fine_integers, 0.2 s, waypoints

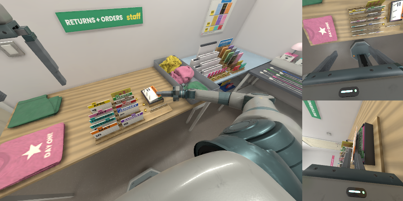R 610 -354 889, 61 77 -18, -5 -19 -98, 12. L 461 153 1279, 0 0 -100, 0 -100 0, 128. Base. Camera 124 -38 1462, 59 -31 -75, -46 -89 0
61025,-35431,88888,-17085,5173,-5449,1246,46148,15335,127936,-31395,-4,41,12800,0,0,0

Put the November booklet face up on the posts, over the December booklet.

61025,-35431,88888,-17134,5206,-5457,1243,46119,15371,127941,-31404,-5,28,12800,5,-5,-2
